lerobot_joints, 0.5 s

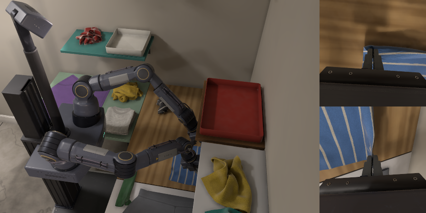R joints 7 88 52 50 -99 59 -37, 715 -50 830, 41 -3 -91, 91 -5 41, 2. L joints 5 72 11 60 -60 28 37, 725 153 829, 49 -3 -87, -6 -100 0, 2. Torso joints 569. Base. Camera 681 -927 2154, -13 70 -70, 99 16 -2
{"right_j1.pos": 7.4, "right_j2.pos": 88.2, "right_j3.pos": 51.8, "right_j4.pos": 50.5, "right_j5.pos": -98.7, "right_j6.pos": 59.3, "right_j7.pos": -37.3, "right_grip.pos": 2, "left_j1.pos": 4.6, "left_j2.pos": 72.1, "left_j3.pos": 11.2, "left_j4.pos": 60.4, "left_j5.pos": -60.4, "left_j6.pos": 28.2, "left_j7.pos": 37.1, "left_grip.pos": 2, "t1.pos": 568.6, "forward.pos": 0.0, "left.pos": 0.0, "turn_left.pos": 0.0}

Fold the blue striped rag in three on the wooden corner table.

{"right_j1.pos": 8.4, "right_j2.pos": 89.2, "right_j3.pos": 52.7, "right_j4.pos": 51.8, "right_j5.pos": -95.7, "right_j6.pos": 62.7, "right_j7.pos": -38.6, "right_grip.pos": 4, "left_j1.pos": 4.6, "left_j2.pos": 71.0, "left_j3.pos": 9.2, "left_j4.pos": 65.7, "left_j5.pos": -60.8, "left_j6.pos": 26.9, "left_j7.pos": 39.7, "left_grip.pos": 4, "t1.pos": 565.2, "forward.pos": 0.3, "left.pos": 0.0, "turn_left.pos": 0.0}
